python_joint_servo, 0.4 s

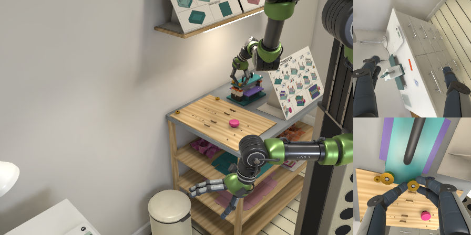R joints 98 20 66 35 -73 109, 60 -751 133, -4 4 -100, -84 55 6, 14, tips 0 -16 144, 12 16 145, -12 16 145. L joints -5 -26 121 0 -85 0, 416 190 198, 76 -7 -65, -64 6 -76, 126, tips 0 75 145, 12 -74 147, -12 -74 147. Torso joints 838. Base. Camera 556 947 996, -6 -85 -52, -99 10 -6
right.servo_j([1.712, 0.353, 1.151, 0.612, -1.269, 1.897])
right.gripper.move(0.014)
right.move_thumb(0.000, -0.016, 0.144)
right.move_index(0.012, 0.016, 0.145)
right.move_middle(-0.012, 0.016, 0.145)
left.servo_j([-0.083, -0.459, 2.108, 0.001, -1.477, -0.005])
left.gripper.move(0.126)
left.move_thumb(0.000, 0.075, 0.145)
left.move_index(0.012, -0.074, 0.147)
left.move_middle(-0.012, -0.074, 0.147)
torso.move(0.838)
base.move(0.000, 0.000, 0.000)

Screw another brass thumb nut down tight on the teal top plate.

right.servo_j([1.637, 0.242, 1.309, 0.161, -0.907, 2.880])
right.gripper.move(0.000)
right.move_thumb(0.000, -0.003, 0.139)
right.move_index(0.012, 0.007, 0.142)
right.move_middle(-0.012, 0.007, 0.142)
left.servo_j([-0.079, -0.460, 2.107, 0.002, -1.475, -0.009])
